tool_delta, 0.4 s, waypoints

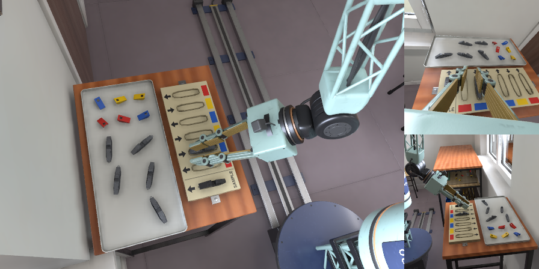R 89 730 272, -75 66 -5, -7 0 100, 28. Base. Camera 805, 12 91 40, 99 -13 0

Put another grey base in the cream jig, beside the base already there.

R540426540451490528500 B500500500
